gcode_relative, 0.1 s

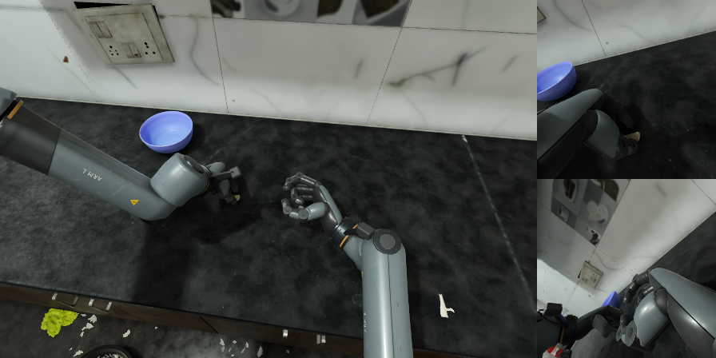R 538 -118 92, 0 100 1, 100 0 0, 7, tips 17 30 108, 25 63 109, 6 44 75, -13 40 67. L 576 13 16, -1 -34 -94, -94 -32 13, 9, tips 17 -29 124, 25 -64 125, 6 -44 75, -13 -40 67. Camera 211 -139 584, 60 9 -80, 14 -99 -1

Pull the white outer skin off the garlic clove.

T1 G91 G1 X0.0 Y0.0 Z0.0 A0.0 B0.0 C0.0 S7.5
T2 G91 G1 X0.6 Y-0.7 Z0.2 A0.0 B0.0 C0.0 S9.3
